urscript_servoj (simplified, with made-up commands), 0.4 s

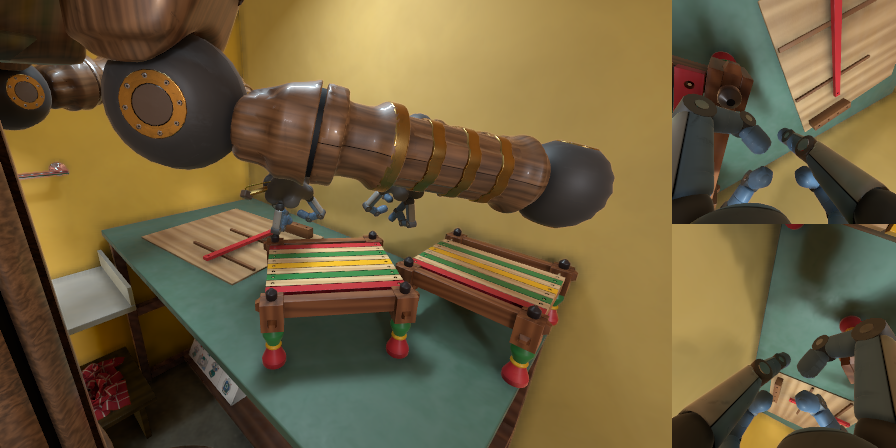R joints 56 79 -89 106 76 -71 -92, 751 -226 186, 30 26 -92, -77 63 -8, 15, tips 0 0 179, 34 0 132, 0 34 132, -34 0 132. L joints 14 99 -106 123 73 -95 37, 554 6 184, 38 29 -88, -33 93 17, 15, tips 0 1 179, 34 0 132, 0 -34 132, -34 0 132. Torso joints 309. Base. Camera -127 -552 517, 80 47 -37, 52 -85 3
right: servoj([0.9765, 1.3870, -1.5461, 1.8471, 1.3291, -1.2391, -1.6031])
right: rq_move(236)
right: set_thumb([0.000, 0.000, 0.179])
right: set_index([0.034, 0.000, 0.132])
right: set_middle([0.000, 0.034, 0.132])
right: set_ring([-0.034, 0.000, 0.132])
left: servoj([0.2502, 1.7330, -1.8525, 2.1456, 1.2745, -1.6599, 0.6387])
left: rq_move(235)
left: set_thumb([0.000, 0.001, 0.179])
left: set_index([0.034, 0.000, 0.132])
left: set_middle([0.000, -0.034, 0.132])
left: set_ring([-0.034, 0.000, 0.132])
set_torso([0.309])
set_base([0.000, 0.000, 0.0000])

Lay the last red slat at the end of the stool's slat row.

right: servoj([0.7948, 1.3673, -1.5421, 1.7814, 1.3472, -1.1957, -1.6907])
right: set_ring([-0.035, 0.000, 0.132])
left: servoj([0.3563, 1.7201, -1.8675, 2.2669, 1.3240, -1.7235, 0.8658])
left: set_index([0.034, 0.000, 0.133])
left: set_middle([0.000, -0.035, 0.132])
set_base([0.000, 0.000, -0.0002])
